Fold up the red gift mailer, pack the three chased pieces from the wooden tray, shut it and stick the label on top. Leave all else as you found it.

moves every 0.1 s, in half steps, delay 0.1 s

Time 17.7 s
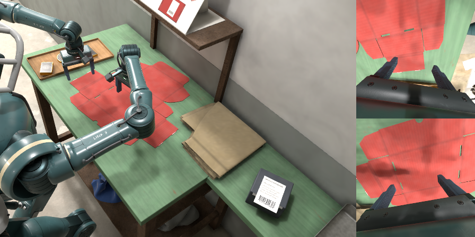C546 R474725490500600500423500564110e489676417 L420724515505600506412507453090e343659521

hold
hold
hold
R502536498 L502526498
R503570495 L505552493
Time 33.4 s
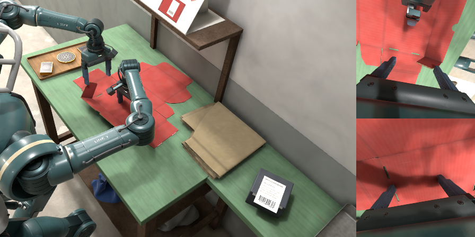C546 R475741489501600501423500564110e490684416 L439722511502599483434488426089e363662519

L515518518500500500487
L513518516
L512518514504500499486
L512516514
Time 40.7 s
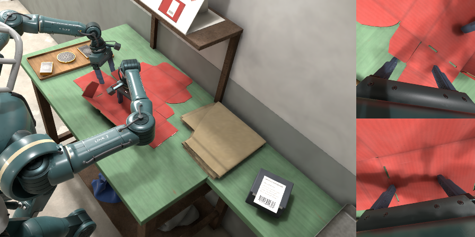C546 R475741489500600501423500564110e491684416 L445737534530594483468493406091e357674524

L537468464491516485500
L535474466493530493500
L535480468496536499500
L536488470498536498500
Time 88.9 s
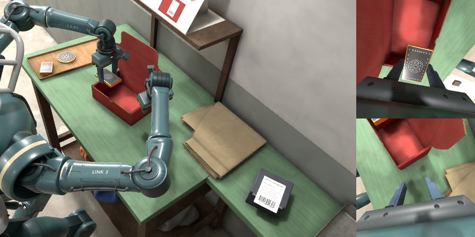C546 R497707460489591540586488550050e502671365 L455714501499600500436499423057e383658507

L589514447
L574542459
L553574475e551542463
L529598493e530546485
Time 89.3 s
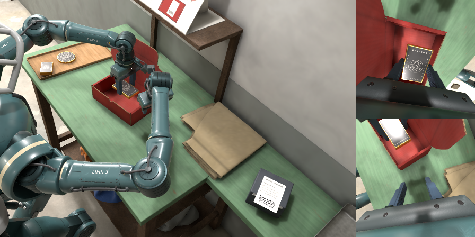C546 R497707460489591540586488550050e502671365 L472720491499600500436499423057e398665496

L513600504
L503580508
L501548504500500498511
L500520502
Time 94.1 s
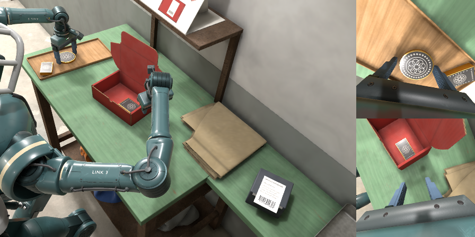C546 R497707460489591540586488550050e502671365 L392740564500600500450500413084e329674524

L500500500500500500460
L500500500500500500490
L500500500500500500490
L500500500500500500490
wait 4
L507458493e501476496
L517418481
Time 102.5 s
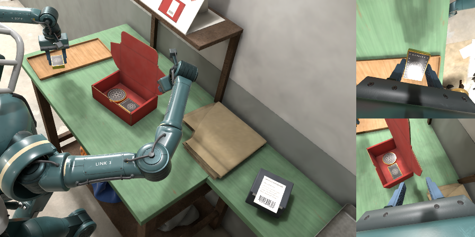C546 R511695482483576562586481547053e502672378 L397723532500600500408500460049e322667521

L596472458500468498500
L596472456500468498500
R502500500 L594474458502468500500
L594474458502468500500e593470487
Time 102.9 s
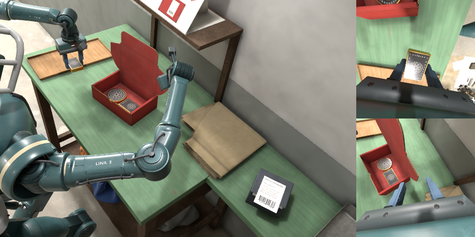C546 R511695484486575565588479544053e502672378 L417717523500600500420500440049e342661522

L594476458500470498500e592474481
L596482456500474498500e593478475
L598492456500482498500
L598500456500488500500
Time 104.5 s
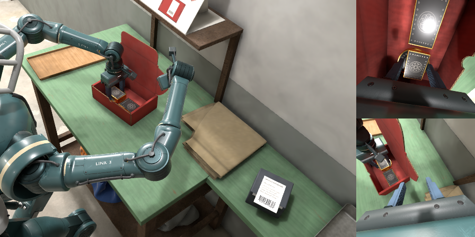C546 R511695484486575565587479544053e502672378 L457737506500600500436500423060e383669511

L498440500e493464493
L492408499500500498500
L482390501497500494490
L457400519493500483500
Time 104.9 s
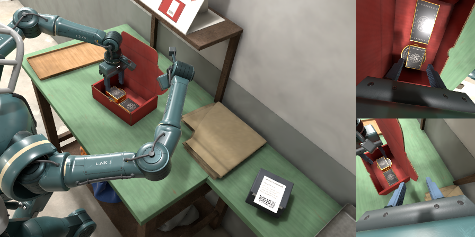C546 R511695484486575565587479544053e502672378 L455720506502600499436501423059e379660511

L430422542488500474500
L414440559482498466500
L416446567480496463500
L432448578479490461500
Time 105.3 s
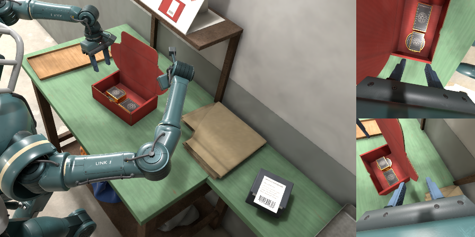C546 R511695484486575565587479544053e502672378 L439705517525596489438507422050e351660521

L454448591477482459500e399532517
L499454595476476463503e455524507
L541460589479476471500
L563476561487484482500
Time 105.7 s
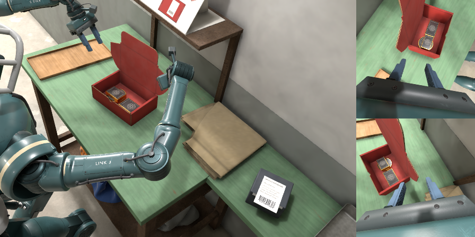C546 R511695484486575565587479544053e502672378 L437695536551584480452508412053e340665523

L561490537494490489500
L539498514497496496500
hold
hold
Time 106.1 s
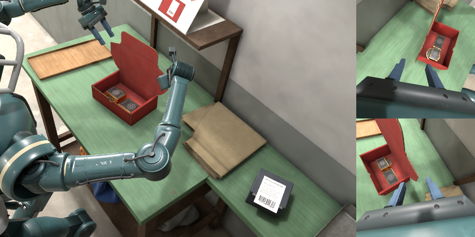C546 R511695484486575565588479544053e502672378 L446694541555581479456507410053e347666523

hold
R493524519502500500495 L517526493502498498495
R486548539504500499487 L534552486504498497487
R485556545e498510527 L538560484
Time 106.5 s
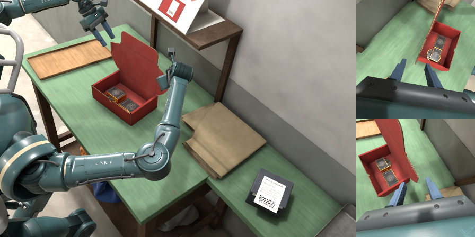C546 R509700488486574566587478543041e502674380 L449699539557580481457509410040e348668523

R489540534500502500481e498506523 L530544487502500500482
R481522509495506505500e500502510 L509524482
R471512484488508512483e500492500 L492510479500500500483
R466506475484508515500e499488492 L484502478
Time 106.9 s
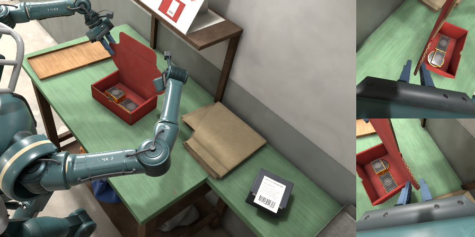C546 R506706491485576563590484541015e502674383 L452705535556580481457509410014e349669524

R470502479486508512500 L487502480
R484502486491506508500 L492502487
hold
hold
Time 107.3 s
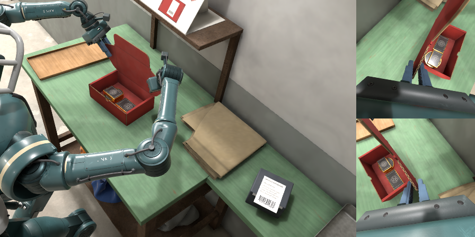C546 R502706488483579559592492538014e502673382 L450705533557580481457509410014e346669524

R500500500500500500486 L500498500500500500486
hold
hold
R502500500
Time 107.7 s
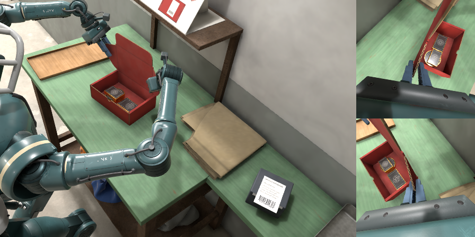C546 R501706488482579558592492539002e502673382 L450705533557580481457509410014e346669524

hold
hold
L500500500
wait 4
R500498500
hold
R500496500
hold
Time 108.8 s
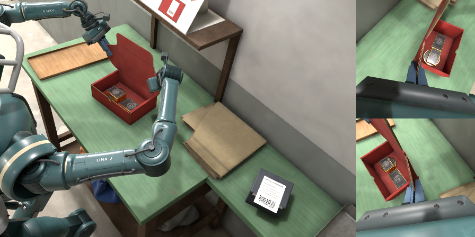C546 R501706488482579558592492538002e502673382 L450705533557580481457509410002e346669524

hold
hold
R494500499502518502500 L499502494498478498500
R489500496502536502500 L496502487497456496500
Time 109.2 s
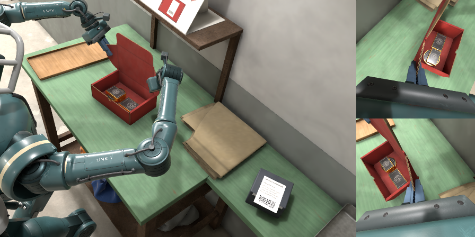C546 R501706488483579558592492537002e502672381 L450705533557580482458509410002e345669524

R485498494504544501500 L495502481497446496500e464466492
R485500496503546504500 L497502480497446496500e478458487
R486500500503546504500 L499502482497446496500
R484500501503544504500 L501502482495446497500
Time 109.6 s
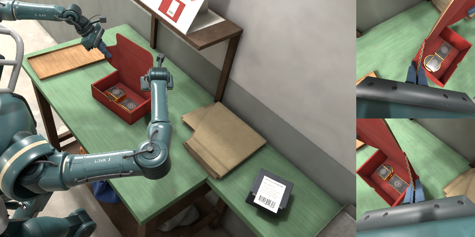C546 R498706487501577563600493506002e501668378 L449706529563578504496508400002e339661522

R484500503503544504500 L503500481495446497500
R484500503503544504500 L505500481496446499500
R484500503503544504500 L507500481498448498500
R483500505503544504500 L507502481497448496500
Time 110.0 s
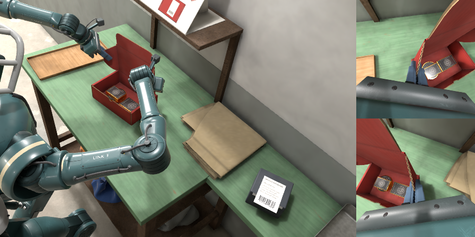C546 R495706487519576561597496474002e500664381 L449705525559577526535505406002e344653518

R483500507503544504500e484472541 L509502482497446496500e555462475
R485500509501544504500 L513502482495448497500e562466472
R486498510503544504500 L515500483497448496500
R485500509504540501500 L514500484499452496500
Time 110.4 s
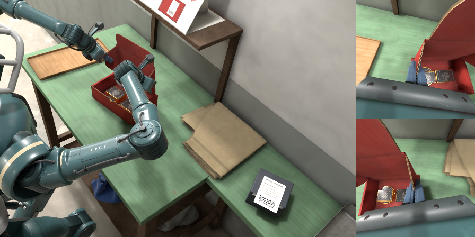C546 R492707489539576552581499441002e496659390 L451706522545576547571501430002e355646513

R484506501513524494500 L505506483510470488500
R484512490522508484500 L495512483521490482500
R484516486527500477500 L491518481529500477500
R484518486527498477500 L489520482529502477500e515500495
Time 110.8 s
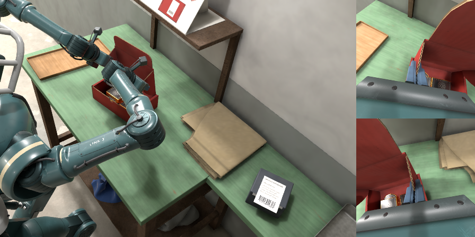C546 R490708488550566555573501432002e496659392 L451707519545566560581499441002e360644510

R486520488527498477500 L491524483529500479500
R486520488527498477500e507524507 L491524485529500479500
R486522490527498477500e506528513 L493526485529502479500
R487520492525498480500e507534515 L494524487527502481500
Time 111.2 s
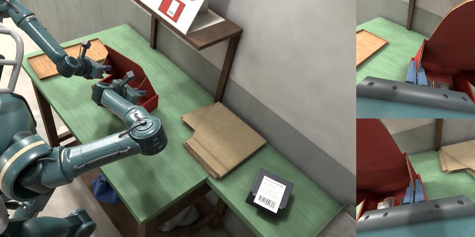C546 R488713485560544567573503432002e498665393 L449711516554544571580497441002e366647510

R489514496516496487500e504524510 L498518490518502489500
hold
hold
hold
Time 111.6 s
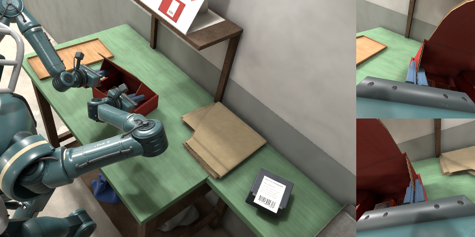C546 R487715484563532570573504432002e498668394 L448714515558532575580497440002e369649510

R500498500494494503516
R501494496492490503500
R491486481 L502506498
R478482465
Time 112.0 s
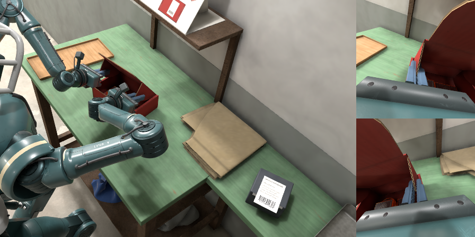C546 R487714483560534572576503435016e499666390 L448714515558532575580498440002e370649510

R469478460 L500504500498500500500
R478476465496498501532e500474474
R507472466478484502500
R535472466460472503500
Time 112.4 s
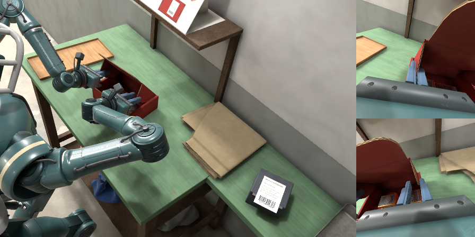C546 R482709475558537573578501437031e499662382 L448714515558532575580497439002e370649510

R549472464452464504500
R547470468452462502500
R542462475453460500500
R536456484455458495500
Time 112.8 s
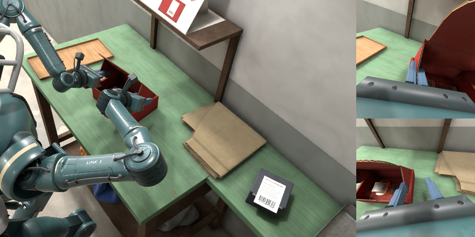C546 R491702468539561569591486461050e496656361 L448714515558532575580497439002e370649510

R526446496458456489500
R517438507459454484500
R512434514461454482500
R509432519464452480500
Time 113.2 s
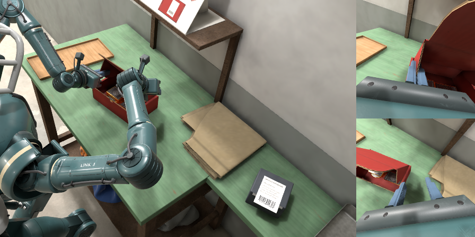C546 R497690468524578558596472497050e494650364 L448714515558532575580497439002e370649510

R506436523466452479500
R499444531466454477500
R482460552469454473500e470460586
R461476571472454468500e461462598
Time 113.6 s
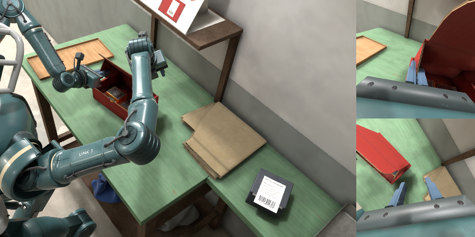C546 R496676476520588544582460541050e489642378 L448714515558531575580497440002e370649510

R447492586476456467500e456470604
R435502588479458469500e452478603
R418516570486470476500
R406526544494484487500
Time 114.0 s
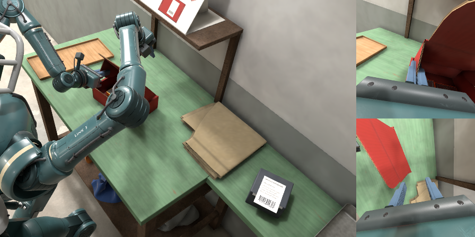C546 R485676491527589537559454567050e480637399 L448714515558532575580497439002e370649510

R424532506499494494500
R454534477
R476538467
R481546473
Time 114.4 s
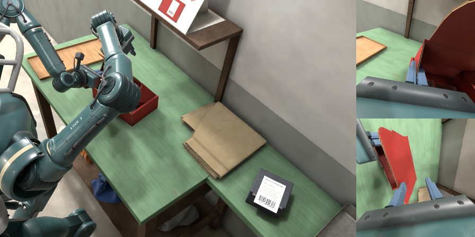C546 R472682492529588537554453570050e478636399 L448714515558531575580497439002e370650510

R489554482
R496560490
R507558503e507512507
R514552514
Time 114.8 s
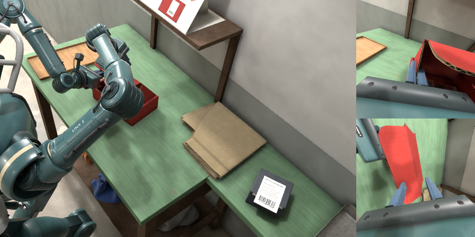C546 R469693489529588537554453570050e480638399 L448714515558531575580498439002e370650510

R517538519
R517526519
R505504505
R492478489
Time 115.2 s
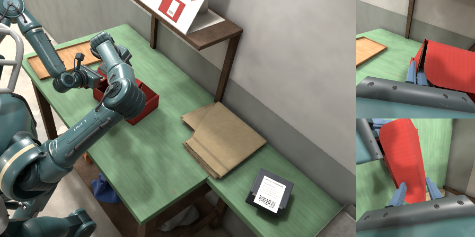C546 R471698491528589536554454570050e481640401 L448714515557531576580498440002e370649510

R490478487
R495492495
hold
hold
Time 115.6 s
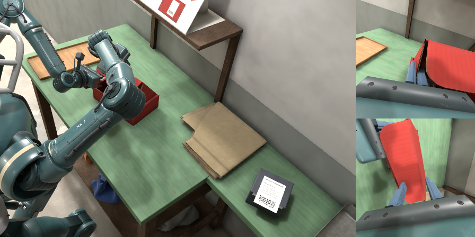C546 R470695489529588537554453570050e480638400 L448714515558531576580498440002e370649510

L499506496498498498516
R502502500 L498506490499494496500
L488496476
L476486463
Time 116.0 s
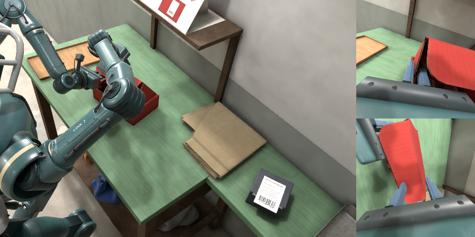C546 R470695489529588537554453570050e480638399 L448715514556530577581497442018e372650509

L466480455e500480486
L461482462500500500538
L444486505492502503500
L430492554483504507500e370484537
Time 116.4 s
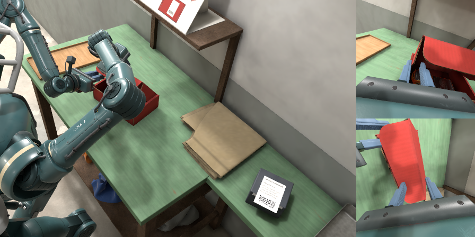C546 R470695489528588537554453570050e481638399 L438711507556532576581496442035e367646509

L434494570466508516500e326490539
L453494556453514522500e317522534
L471490547445518523500e340550528
L486492549443518522500e389546512
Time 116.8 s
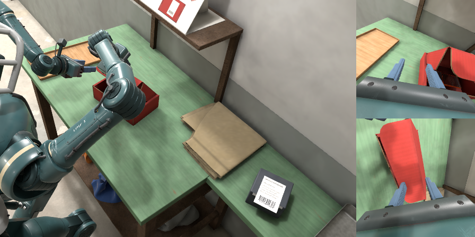C546 R470695489529588537554453570050e481638399 L428709518556556561577490438056e332650516

L511496555442518520500
L532502562442518516500
L551506565445516513500
L563512561449514512500
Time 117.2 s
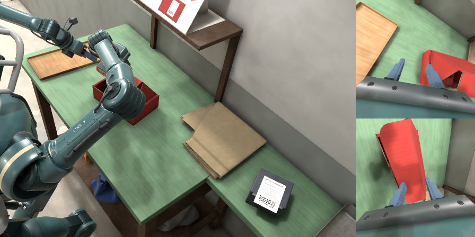C546 R470695489529588537554453570050e480639399 L432708531553581525572473436056e330656519

L579518540455514509500
R500502502500500500497 L599526512461512506500
R492514499493500505500 L613532485470508503500
R479532495482500515500 L618536468476506502500
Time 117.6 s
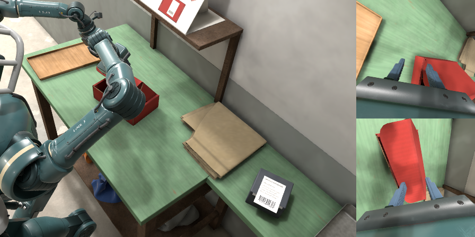C546 R470696489528589535555455571050e480639400 L453714536548587491568457441056e354664521

R472544490480500515500 L613542459480504501500
R478546487 L606552452482504503500
R483544485 L593564446485504505500
R490542486e506504497 L579578440485504509500
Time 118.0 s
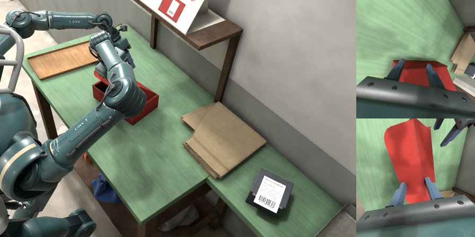C546 R465703487522594527557465574047e481642403 L473722528545586478567451445056e379674515

R494532491498500502500e504502499 L552566445489504508500
L521538452493504507500
R500504500500500500500 L499510472496500503500
R500502500
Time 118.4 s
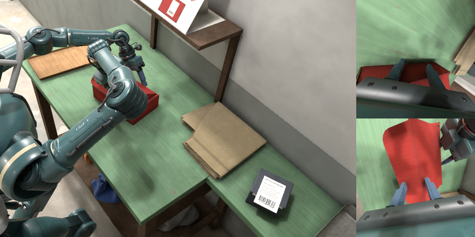C546 R464708485521594527557466574047e482642403 L481733517540587470568450447056e388680510

L499502494498500500500
hold
hold
R503502504
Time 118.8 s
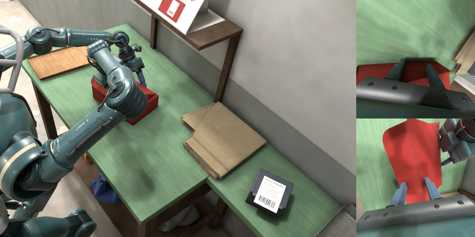C546 R464708485521594527557466575047e482642403 L481733516540587470568450447056e388680510

R510510509
R517518517500500500496
R520522523
R520520523
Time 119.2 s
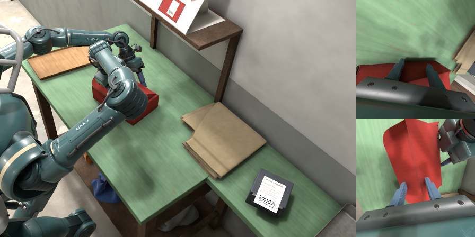C546 R465710487520594527557466575044e482644405 L481733516540587470568450447056e388680510

R513524516502500500504
R505530507502500500507
R502532502
R502528500502500498494
